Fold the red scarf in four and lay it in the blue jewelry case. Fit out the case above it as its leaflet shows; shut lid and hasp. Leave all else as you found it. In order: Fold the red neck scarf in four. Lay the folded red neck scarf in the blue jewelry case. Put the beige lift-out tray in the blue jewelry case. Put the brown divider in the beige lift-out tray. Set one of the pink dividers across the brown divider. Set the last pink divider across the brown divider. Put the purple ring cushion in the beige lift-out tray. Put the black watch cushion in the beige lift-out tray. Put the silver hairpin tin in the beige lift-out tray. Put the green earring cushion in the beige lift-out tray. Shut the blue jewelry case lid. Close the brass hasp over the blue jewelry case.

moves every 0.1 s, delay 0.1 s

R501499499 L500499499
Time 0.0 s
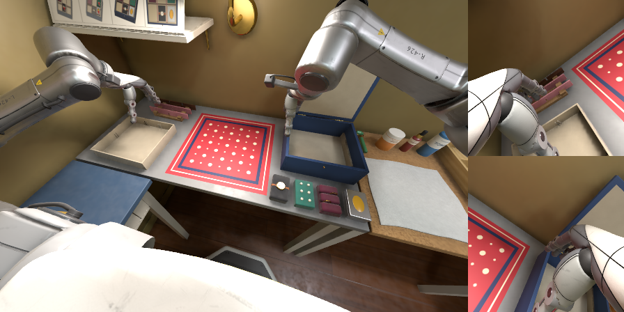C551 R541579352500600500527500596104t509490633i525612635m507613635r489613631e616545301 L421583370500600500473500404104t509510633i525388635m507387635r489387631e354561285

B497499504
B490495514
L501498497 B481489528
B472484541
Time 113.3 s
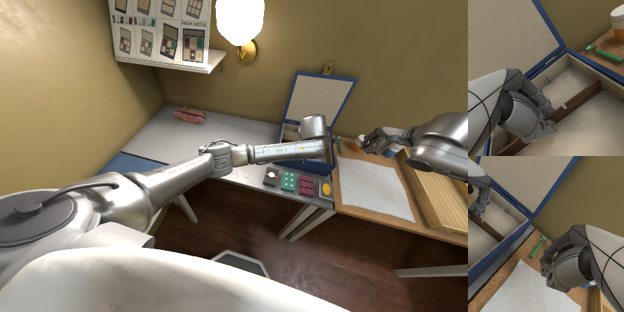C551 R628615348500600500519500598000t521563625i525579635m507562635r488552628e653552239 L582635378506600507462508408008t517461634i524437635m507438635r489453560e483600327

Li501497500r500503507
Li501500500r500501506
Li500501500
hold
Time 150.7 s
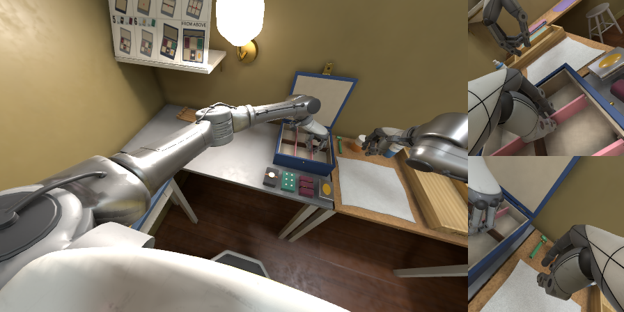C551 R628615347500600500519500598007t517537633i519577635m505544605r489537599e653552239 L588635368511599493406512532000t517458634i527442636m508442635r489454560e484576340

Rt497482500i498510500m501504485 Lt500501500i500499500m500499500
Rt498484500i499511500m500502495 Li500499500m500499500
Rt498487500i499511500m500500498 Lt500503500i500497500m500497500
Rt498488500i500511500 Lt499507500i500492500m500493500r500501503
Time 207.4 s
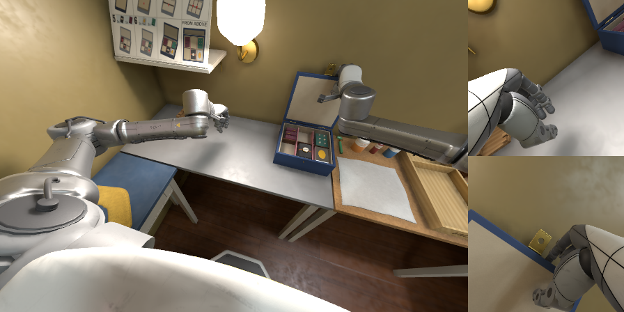C551 R600578406523566571520425563028t514521634i516585636m507547580r489544572e635557281 L486618386504599509462510408017t516466634i526433636m507433635r489457571e390579328

R492497474i500495500e507495491
R492498475e507498490
R492497476i500497500e506499491
R493494479e504497494
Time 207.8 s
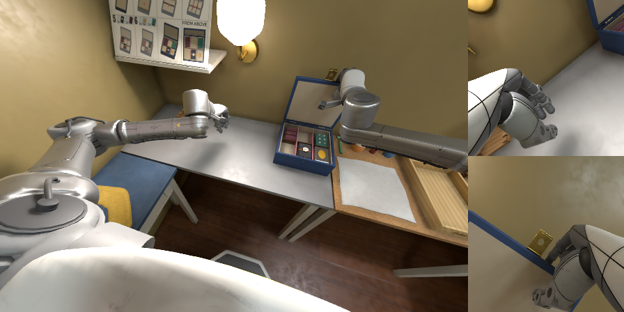C551 R597577396523566571520425563026t514521634i516581635m507547580r489544572e638556277 L486618386504599509462510408017t516466634i526433636m507433635r489457571e390579328

R494493482i500499500e504497494
R495493485e502497497
R498494490e502498497
R499496495e500499500
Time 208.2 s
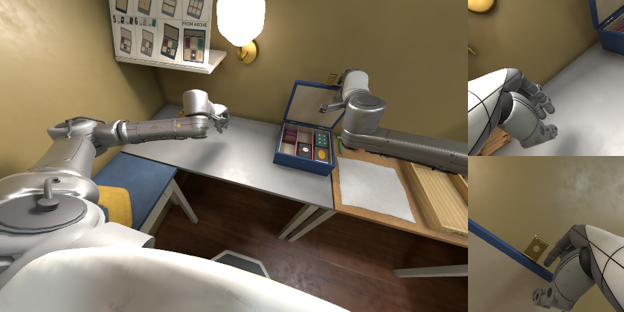C551 R595575389523566571520425563026t514522634i516580635m507547580r489544572e640555273 L486618386504599509462510408017t516466634i526433636m507433635r489457571e390579328

Re499499502
hold
hold
hold
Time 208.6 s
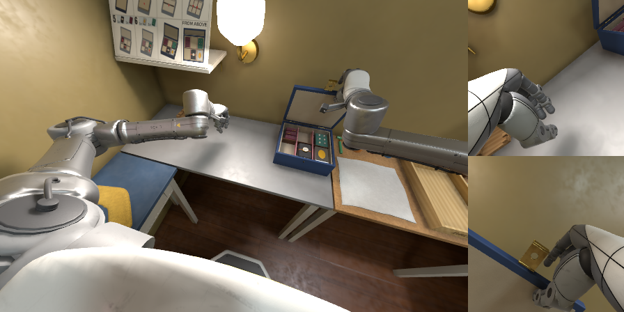C551 R595574388523566571521425563026t514521634i516580635m507547580r489544572e641554273 L486618386504599509462510408017t516466634i526433636m507433635r489457571e390579328

hold
R497502490
R492506481
R486513472
R481519467e501513496
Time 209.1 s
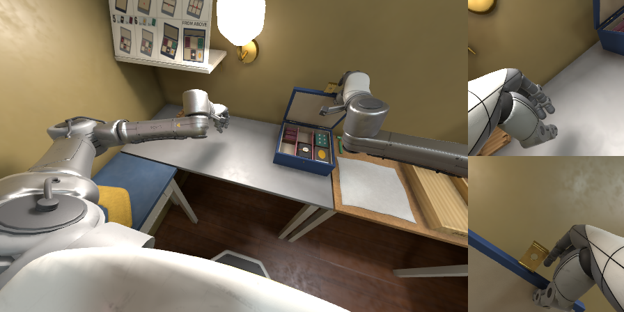C551 R593575385523566571520425563026t514521634i516580635m507547580r489544572e642555271 L486618386504599509462510408017t516466634i526433636m507433635r489457571e390579328

R477524466e498518499
R475524467e495522502
R475521469e494520504
R476515471e494517505
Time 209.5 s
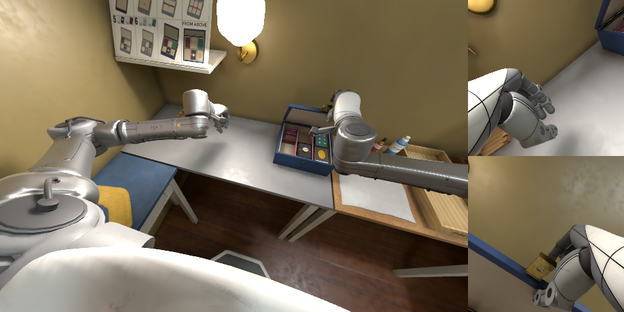C551 R585584372523566571521425563027t514521634i516580635m507547580r489544572e641562270 L486618386504599509462510408017t516466634i526433636m507433635r489457571e390579328

R480511471e495515503
R484512470e496516500
R488519472t500502500e497518497
R491527475e495522496
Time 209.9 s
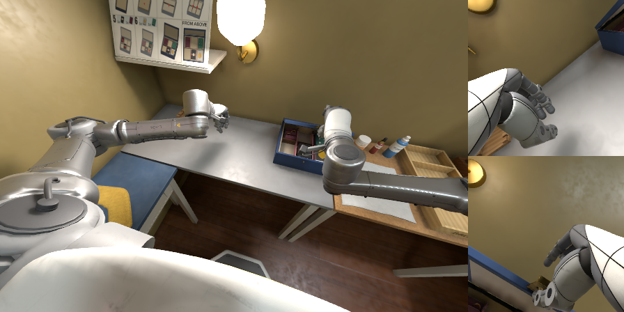C551 R577590360523566571521425563027t514520634i516580635m507547580r489544572e640568271 L486618386504599509462510408017t516466634i526433636m507433635r489457571e390579328

R493534479t500503500e494525495
R495539483e495526493
R495540487500500500500e494525494
R496539489e494523494
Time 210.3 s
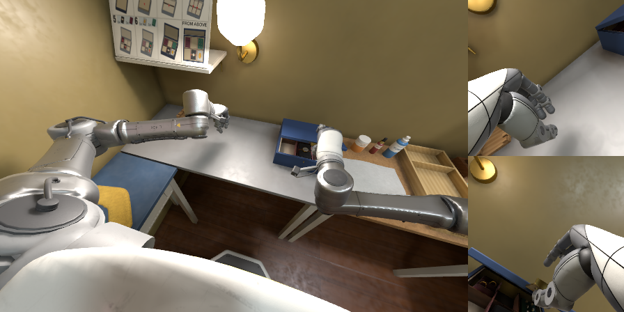C551 R574603351523566571521425563026t514521634i516580635m507547580r489544572e638578268 L486618386504599509462510408017t516466634i526433636m507433635r489457571e390579328

R498535492e494520495
R498531495e495516496
R499524497e496512497
R500519498t500503500e496509498
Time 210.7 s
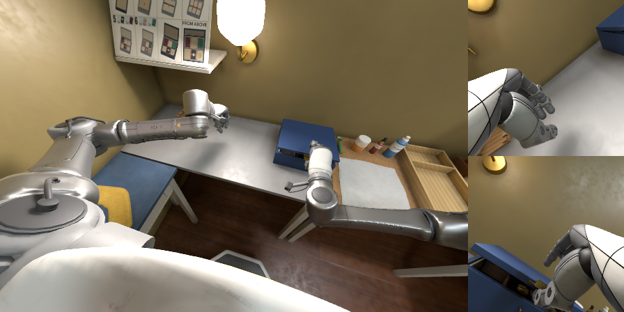C551 R572618348523566572521425563026t514521634i516580635m507547580r489544572e636587266 L486618386504599509462510408017t516466634i526433636m507433635r489457571e390579329

R500515499e497507499
R500510499e498505499
R500505499t500501500e499502500
Rt500498500
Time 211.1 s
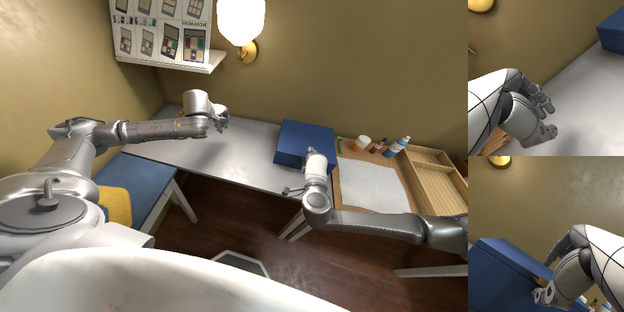C551 R572625348523566572520425563024t514523634i516580635m507547580r489544572e635590265 L486618386504599509462510408017t516466634i526433636m507433635r489457571e390579329

hold
hold
R500501491
R500504484
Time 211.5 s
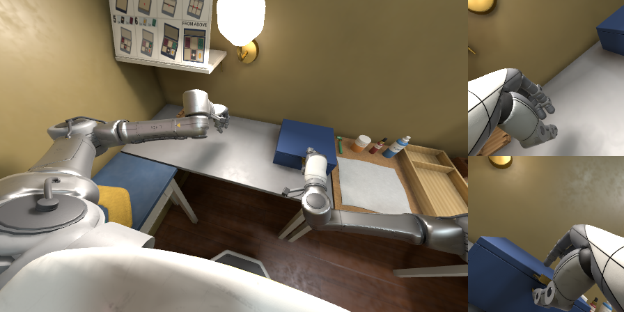C551 R572626348523566571521425563026t514522634i516580635m507547580r489544572e635590265 L486618386504599509462510408017t516466634i526433636m507433635r489457571e390579329

R501508478
R500511479498500501500e502505490
R499515484496500501500e500504495
R499518493495500502500
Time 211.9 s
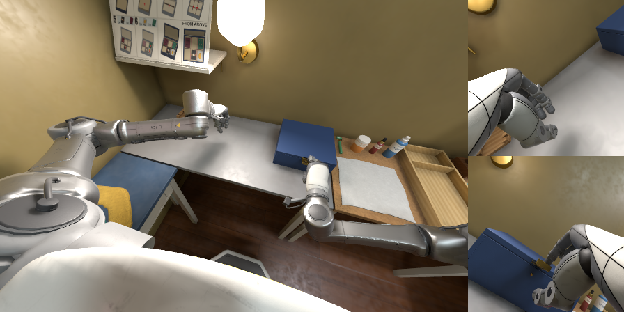C551 R572630340522568570521426564026t514522634i516580635m507547580r489544572e636593261 L486618386504599509462510408017t516466634i526433636m507433635r489457571e390579329

R500519500494500502500i500499500
R502516505493500502500
R503510508494500502500
R503505508495500502500
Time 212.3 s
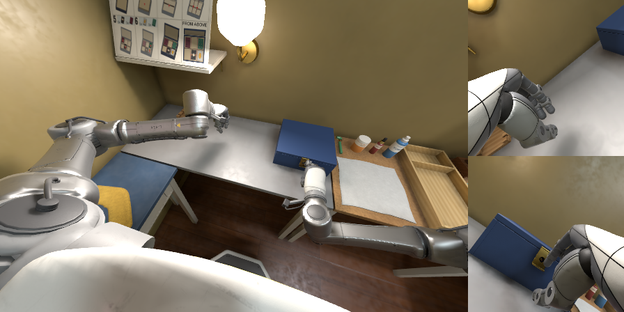C551 R573638340520574564523433570026t514522634i516580635m507547580r489544572e635594260 L486618386504599509462510408017t516466634i526433636m507433635r489457571e390579329

R503502507497500501500
R502500504
R501500503499500500500i500503500
R501500502i500505500
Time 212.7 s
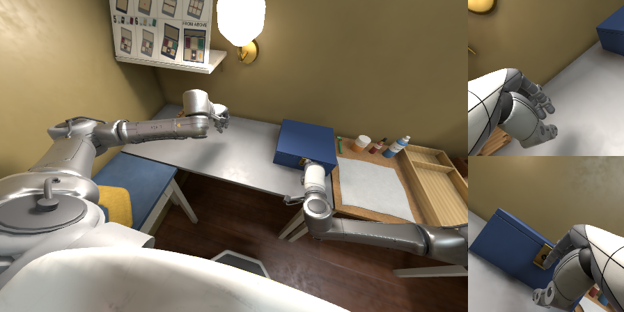C551 R574639342519576561524436573024t514522634i517576635m507547580r489544572e636593261 L486618386504599509462510408017t516466634i526433636m507433635r489457571e390579329

hold
Ri499508501
R500500500t500499500i499509502
R499499498t499496500i499514501e500498503
R499497495t499492500i499520501e501497502
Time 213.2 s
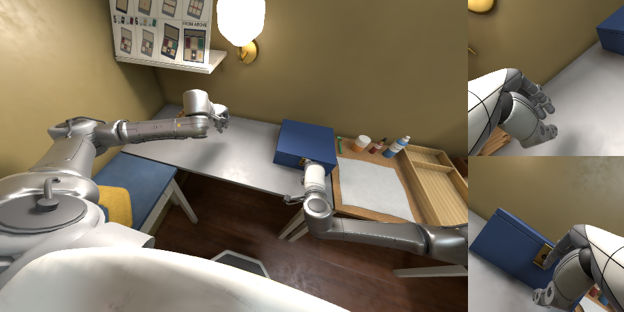C551 R573639343519577561524436573024t514521634i517576635m507547580r489544572e636593261 L486618386504599509462510408017t516466634i526433636m507433635r489457571e390579329

R500490491498500501500t498490500i499524500e504493499
R501482487496500501500t498490500i499526499e508489496
R505471487493500502500i500523497e512479496
R509463489490501503500i500518497e517470495
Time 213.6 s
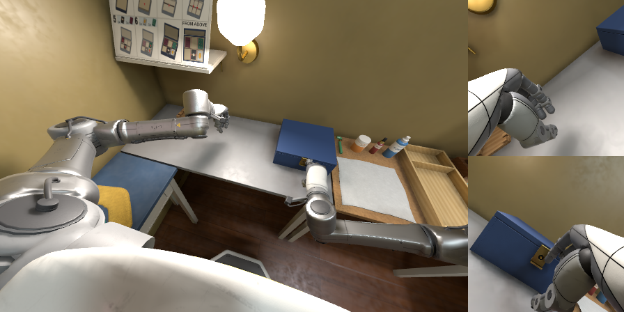C551 R573636339518579559524438575042t512511634i516592636m507547580r489544572e637590260 L486618386504599509462510408017t516466634i526433636m507433635r489457571e390579329

R512460492489500504500i500507498e517462495
R511462493489500504500i500490502e516460496
R509471494491500503500i500487502
R505480496494500502500i500489502
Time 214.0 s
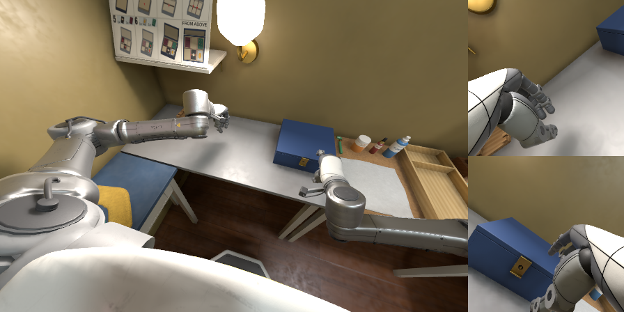C551 R577621335514587546527452583052t512508634i516604634m507547580r489544572e644576257 L486618386504599509462510408017t516466634i526433636m507433635r489457571e390579329

R502489497i500495500
hold
R500499499
hold
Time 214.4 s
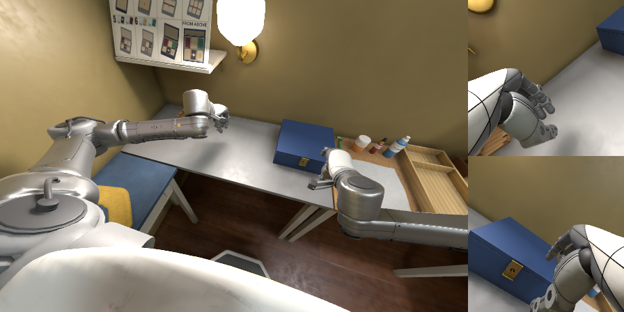C551 R579616334513590542528457586046t512508634i516594635m507547580r489544572e646571256 L486618386504599509462510408017t516466634i526433636m507433635r489457571e390579329

Lt500502500i500498499m500498500
Lt499505500i500495499m500494500
Lt499508500i500491500m500491501
Lt498510500i500489501m500489501
Lt498511500i500489500m500489500
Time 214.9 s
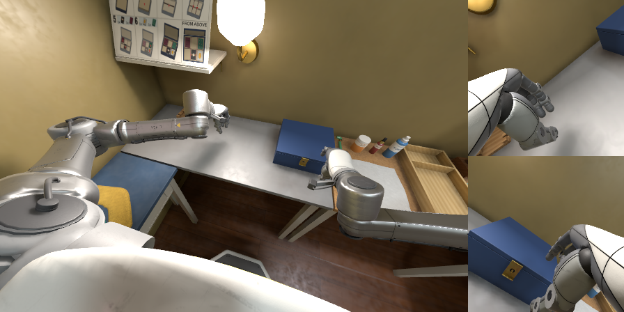C551 R579616334513590542528457586046t512508634i516594635m507547580r489544572e646571257 L486618386504599509462510408027t515471634i526428635m507427635r489457571e390579329

Lt498511500i500489500m500489500
Lt498511500i500489500m500489500
Lt498511500i500489500m500489500
Lm500493500
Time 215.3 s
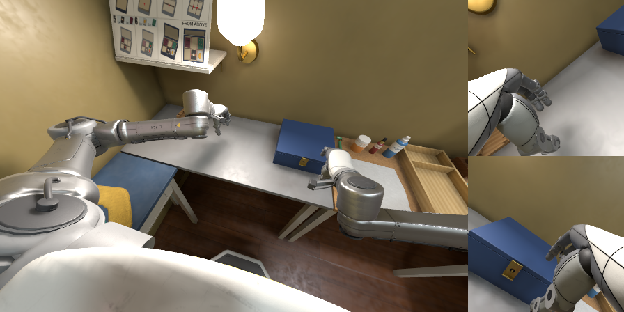C551 R579616334513590542528457586046t512508634i516594635m507547580r489544572e646571257 L486618386504599509462510408055t513484634i526413636m507413635r489457571e390579329

hold
hold
hold
hold
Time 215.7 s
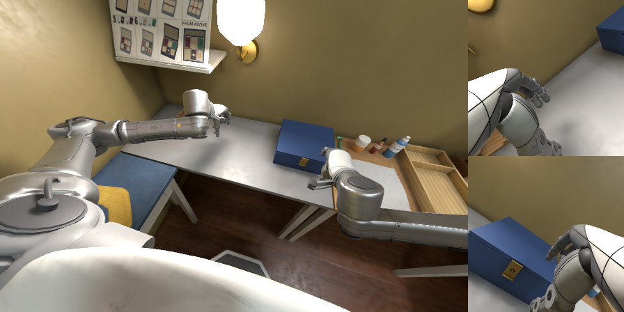C551 R579616334513590542528457586046t512508634i516594635m507547580r489544572e646571257 L486618386504599509462510408069t512492634i526406635m507407635r489457571e390579329

hold
hold
hold
hold
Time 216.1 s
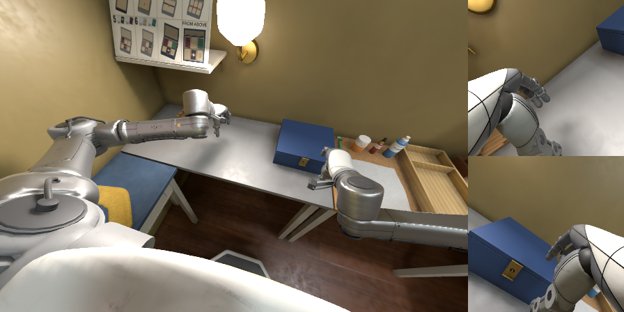C551 R579616334513590542528457586046t512508634i516594635m507547580r489544572e646571257 L486618386504599509462510408069t512492634i526406635m507407635r489457571e390579329

hold
hold
hold
hold
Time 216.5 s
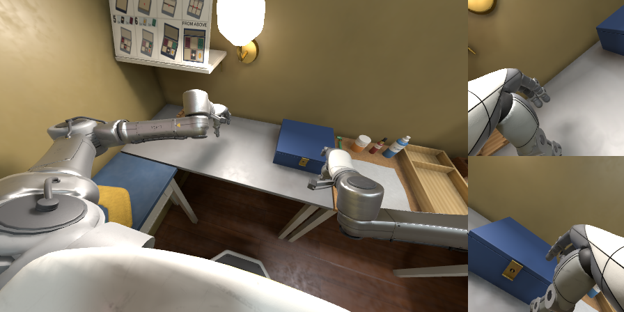C551 R579616334513590542528457586046t512508634i516594635m507547580r489544572e646571257 L486618386504599509462510408069t512492634i526406635m507407635r489457571e390579329

done
